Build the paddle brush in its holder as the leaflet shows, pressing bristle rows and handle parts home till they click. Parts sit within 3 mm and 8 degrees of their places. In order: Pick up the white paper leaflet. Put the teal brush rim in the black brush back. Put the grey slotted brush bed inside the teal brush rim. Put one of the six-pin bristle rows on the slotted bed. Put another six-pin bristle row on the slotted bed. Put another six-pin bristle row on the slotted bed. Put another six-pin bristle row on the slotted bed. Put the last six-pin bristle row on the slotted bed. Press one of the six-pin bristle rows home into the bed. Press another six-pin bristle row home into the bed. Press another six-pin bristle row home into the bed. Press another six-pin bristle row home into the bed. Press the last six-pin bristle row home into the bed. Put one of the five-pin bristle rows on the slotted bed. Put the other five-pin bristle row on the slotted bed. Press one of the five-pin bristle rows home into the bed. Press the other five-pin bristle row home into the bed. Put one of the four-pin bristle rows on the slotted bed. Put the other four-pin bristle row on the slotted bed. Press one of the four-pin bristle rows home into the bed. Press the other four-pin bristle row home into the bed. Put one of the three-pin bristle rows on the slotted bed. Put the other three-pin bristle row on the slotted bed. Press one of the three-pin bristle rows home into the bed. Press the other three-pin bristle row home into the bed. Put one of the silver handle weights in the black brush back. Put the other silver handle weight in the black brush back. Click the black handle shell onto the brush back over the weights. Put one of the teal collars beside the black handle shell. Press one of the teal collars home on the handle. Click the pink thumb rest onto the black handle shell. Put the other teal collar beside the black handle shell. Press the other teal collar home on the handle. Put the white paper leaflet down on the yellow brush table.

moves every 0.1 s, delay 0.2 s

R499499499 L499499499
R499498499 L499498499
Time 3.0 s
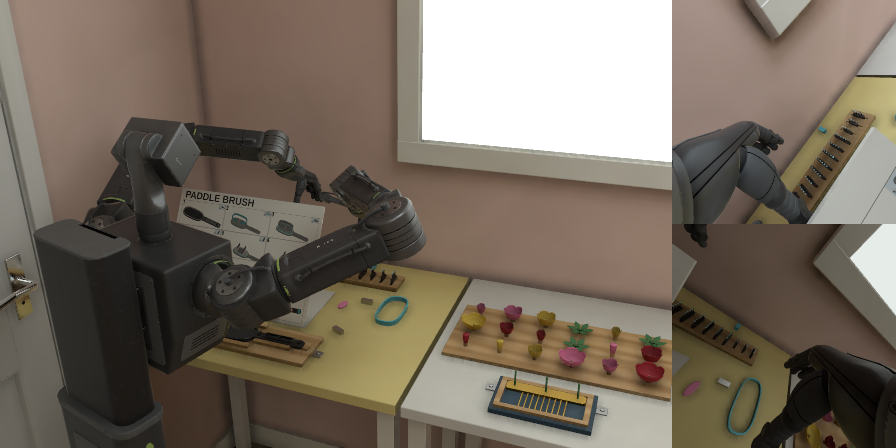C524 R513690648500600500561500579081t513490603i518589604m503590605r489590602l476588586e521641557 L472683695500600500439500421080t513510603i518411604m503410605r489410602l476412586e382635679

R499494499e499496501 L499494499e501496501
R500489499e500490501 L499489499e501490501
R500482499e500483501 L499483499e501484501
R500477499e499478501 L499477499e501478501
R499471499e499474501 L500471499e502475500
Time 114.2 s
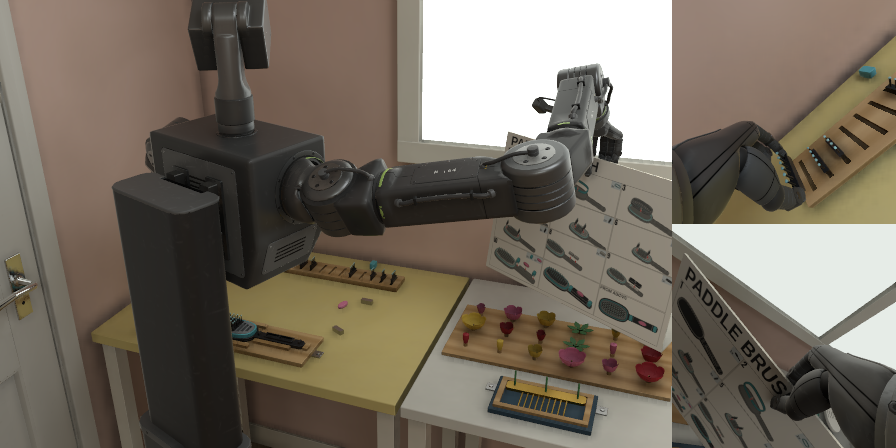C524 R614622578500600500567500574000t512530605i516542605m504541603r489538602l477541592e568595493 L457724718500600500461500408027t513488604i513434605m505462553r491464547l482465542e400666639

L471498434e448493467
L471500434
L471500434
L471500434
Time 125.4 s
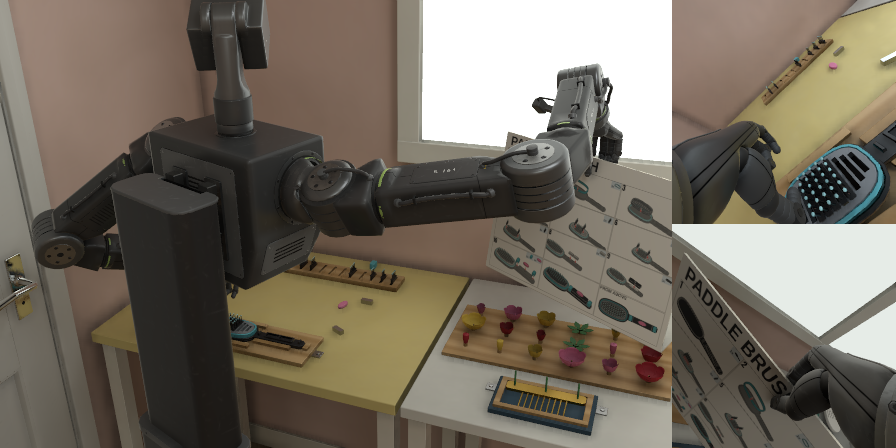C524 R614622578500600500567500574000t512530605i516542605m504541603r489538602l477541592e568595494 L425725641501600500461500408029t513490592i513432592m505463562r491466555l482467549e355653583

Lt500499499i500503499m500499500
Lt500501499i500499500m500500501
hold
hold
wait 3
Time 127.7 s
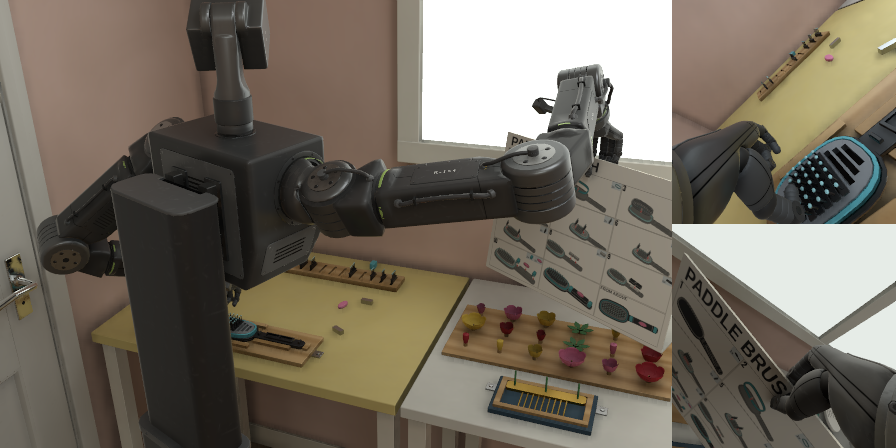C524 R614622577500600500567500574000t512530605i516542605m504541603r489538602l477541592e568595494 L425731640499600499461499408027t513488590i513432591m505463563r491466556l482467550e357656583

L500492500
L503494498
L507498496t500499499
L507502496
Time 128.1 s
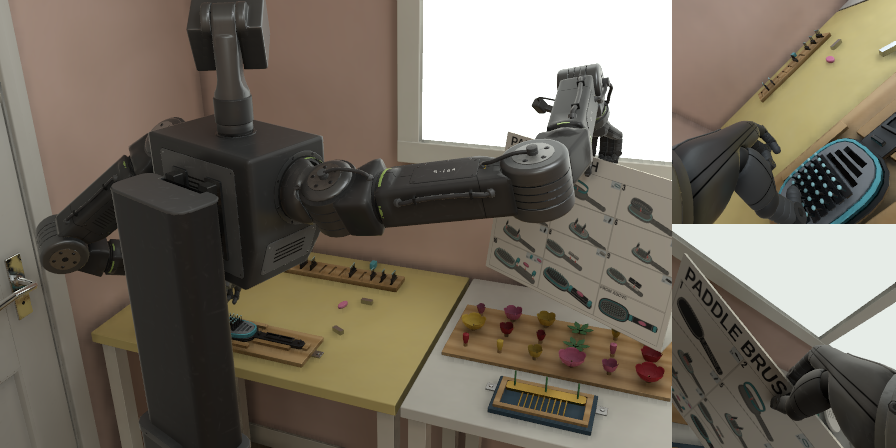C524 R614622578500600500567500574000t512530605i516542605m504541603r489538602l477541592e568595494 L425729641499600500461499408029t513490591i513432591m505463563r491466556l482467550e357656583

L504505498
L500506499
L499507499
L498507499
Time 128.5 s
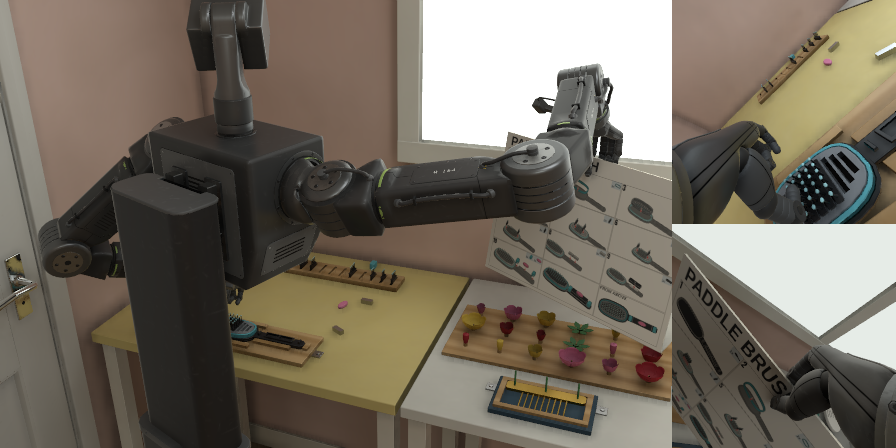C524 R614622578500600500567500574000t512530605i516542605m504541603r489538602l477541592e568595494 L427730640499600500461500408028t514489590i513432591m505463563r491466556l482467550e358657582

L499507499
Lt500501500
hold
Lt500502501
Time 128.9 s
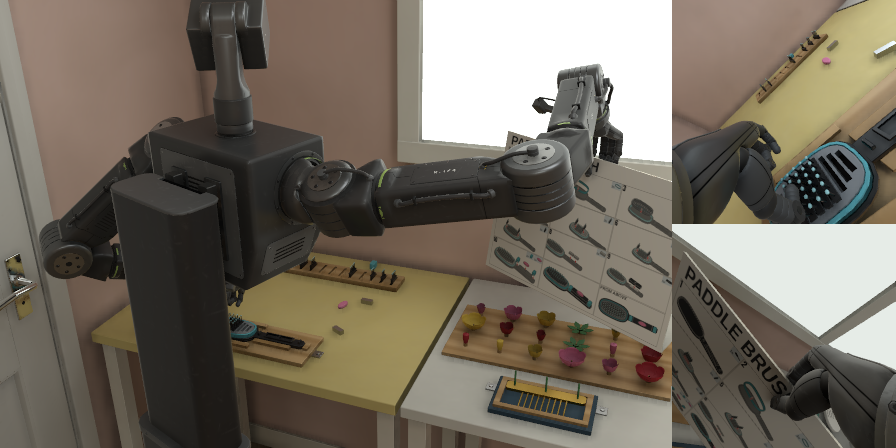C524 R614622577500600500567500574000t512530605i516542605m504541603r489538602l477541592e568595494 L427731639499600500461499408027t513488590i513432591m505463563r491466556l482467550e358658582

hold
hold
L497501500
L497497500t501503501
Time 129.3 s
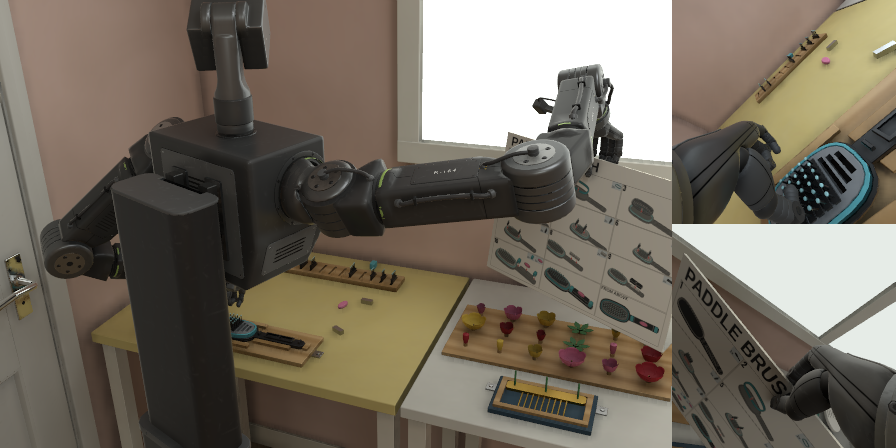C524 R614622578500600500567500574000t512530605i516542605m504541603r489538602l477541592e568595494 L427731639499600499461499408027t512488590i513432591m505463563r491466556l482467550e359658582

L497494500
L498492500
L503494498t500500499
L507498496t500499499
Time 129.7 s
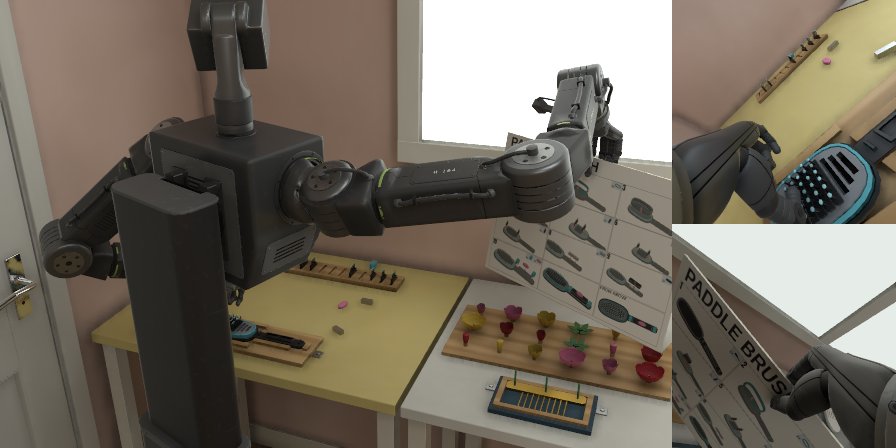C524 R614622578500600500567500574000t512530605i516542605m504541603r489538602l477541592e568595494 L427730640499600499461499408030t513490591i513432591m505463563r491466556l482467550e358658582

L507502496
L504505497t500499500
L500506499e501502502
L499507500
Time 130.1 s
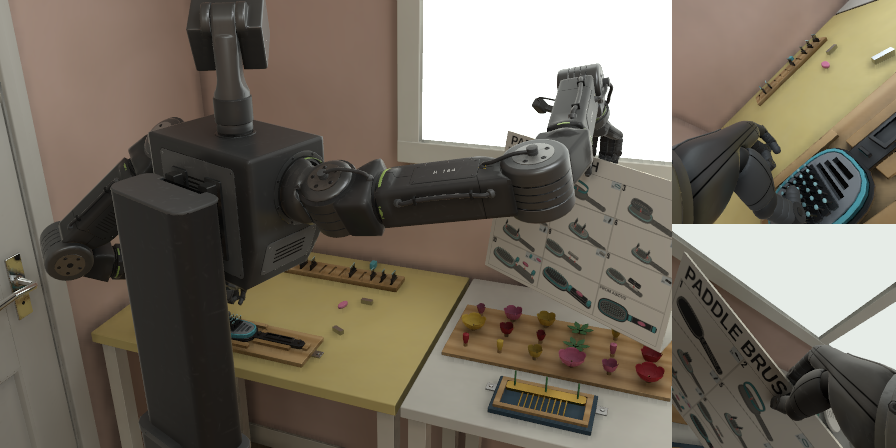C524 R614622578500600500567500574000t512530605i516542605m504541603r489538602l477541592e568595494 L429729639499600500461500408029t513489591i513432591m505463563r491466556l482467550e359658581

L499507500
L499507500
L498507500
hold
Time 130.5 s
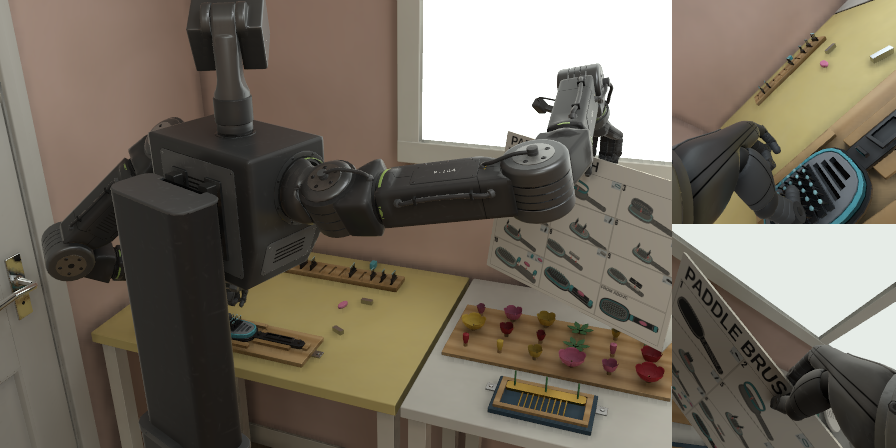C524 R614622578500600500567500574000t512530605i516542605m504541603r489538602l477541592e568595494 L429730639499600500461500408028t513489591i513432591m505463563r491466556l482467550e359659581

Lt500501500
hold
hold
L498501500
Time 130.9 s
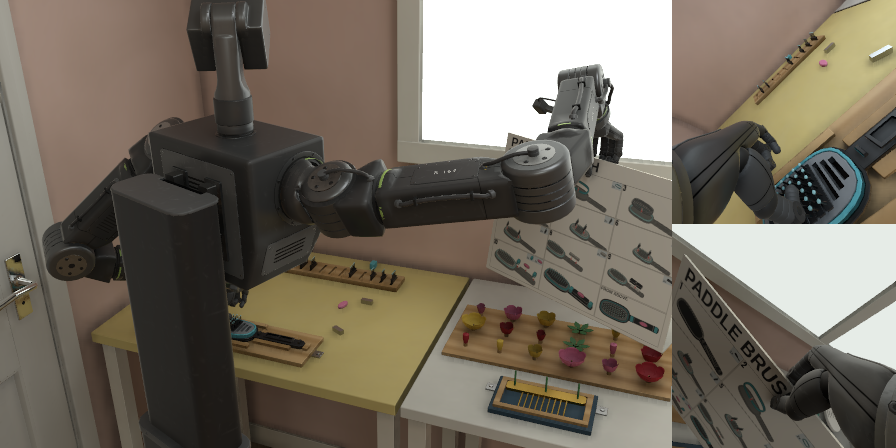C524 R614622577500600500567500574000t512530605i516542605m504541603r489538602l477541592e568595494 L429731638499600499461499408028t513488590i513432591m505463563r491466556l482467550e359659582

L498497500t501501500
L498494500
L499492500
L503494498
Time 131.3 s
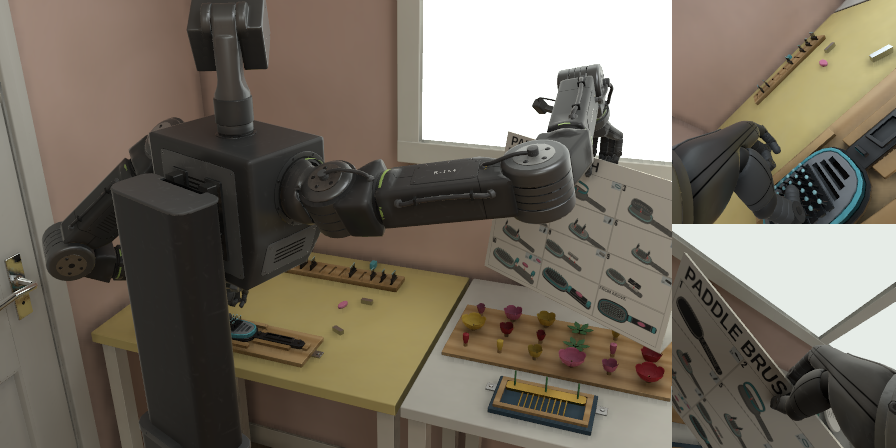C524 R614622578500600500567500574000t512530605i516542605m504541603r489538602l477541592e568595494 L429731639499600499461499408028t513489590i513432591m505463563r491466556l482467550e359659582

L507498496
L507502496
L504505498
L500506499
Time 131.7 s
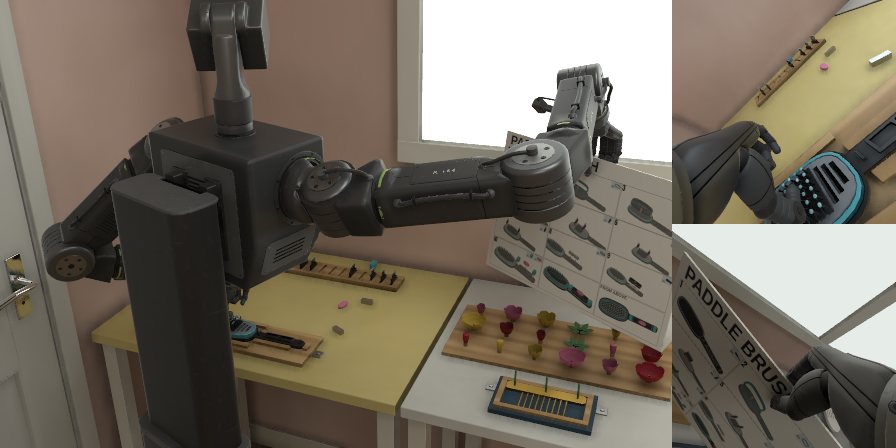C524 R614622578501600500567500574000t512530605i516542605m504541603r489538602l477541592e568595494 L431729638499600500461500408028t513489590i513432591m505463563r491466556l482467550e360659581

L499507499
L498507499
L498507499
L498507500
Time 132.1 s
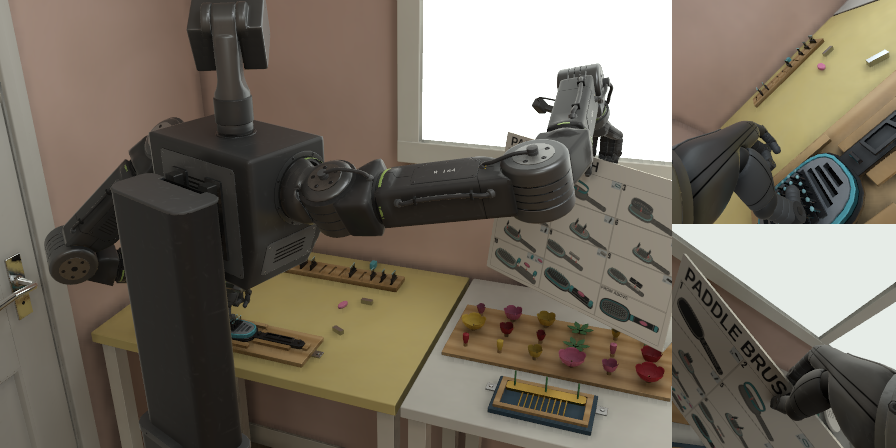C524 R614622578500600500567500574000t512530605i516542605m504541603r489538602l477541592e568595494 L432730638499600500461500408028t513489590i513432591m505463563r491466556l482467550e361661581

hold
Lt500501500
hold
hold
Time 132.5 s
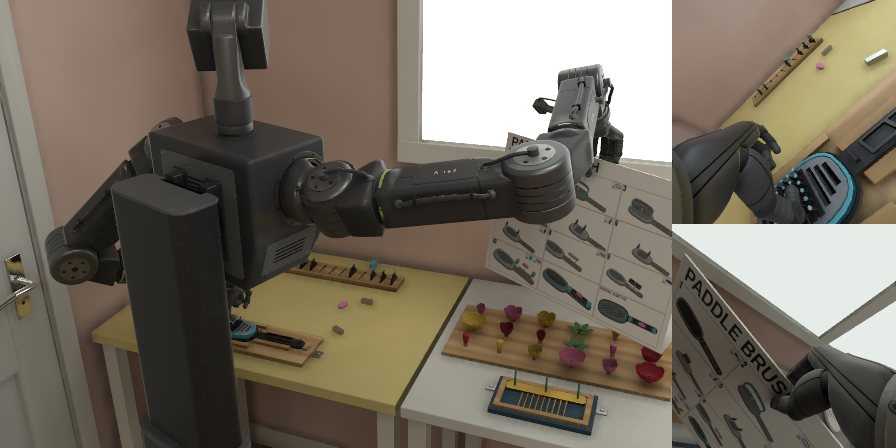C524 R614622577500600500567500574000t512530605i516542605m504541603r489538602l477541592e568595494 L432731637499600499461499408028t513489590i513432591m505463563r491466556l482467550e361661581

L498501500
L498497500
L498494500
L499492500
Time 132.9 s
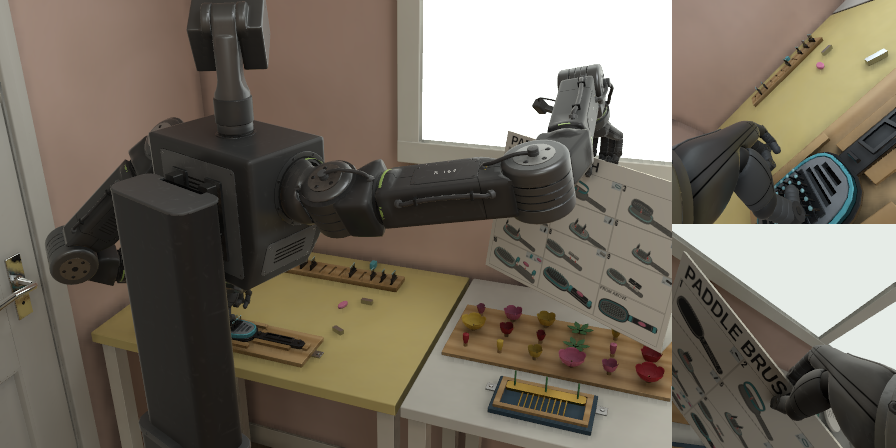C524 R614622578500600500567500574000t512530605i516542605m504541603r489538602l477541592e568595494 L432731638499600499461499408028t513488590i513432591m505463563r491466556l482467550e361661581

L503494498
L507498496
L507502496
L504505497
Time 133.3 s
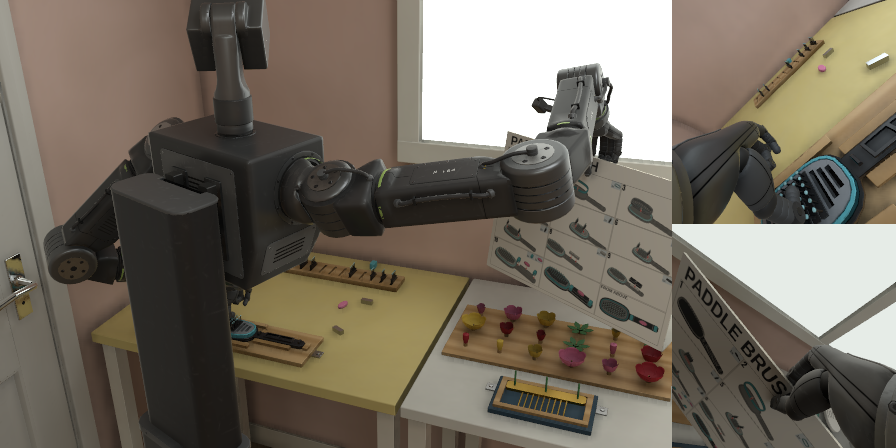C524 R614622578501600500567500574000t512530605i516542605m504541603r489538602l477541592e568595494 L432729637499600500461500408029t513489590i513432591m505463563r491466556l482467550e361660581

L500506499
L499507500
L498507500
L498507500
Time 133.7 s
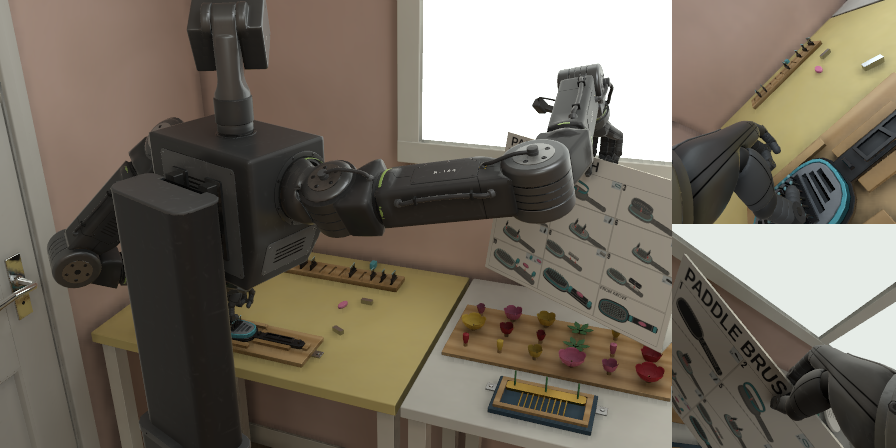C524 R614622578500600500567500574000t512530605i516542605m504541603r489538602l477541592e568595494 L434730637499600500461500408029t513489590i513432591m505463563r491466556l482467550e362662580

L498507500
Lt501500500
hold
hold
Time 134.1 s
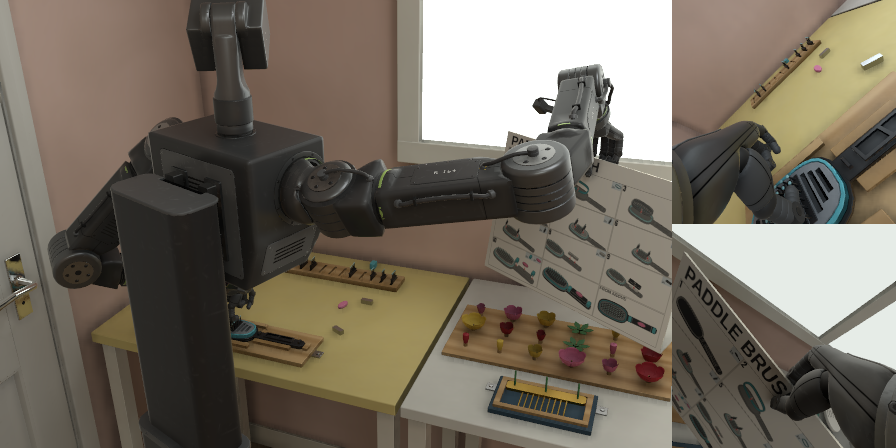C524 R614622577500600500567500574000t512530605i516542605m504541603r489538602l477541592e568595494 L434731637499600499461499408028t512489590i513432591m505463563r491466556l482467550e363662580

L498501500
L498497500
L498494500
L498490500
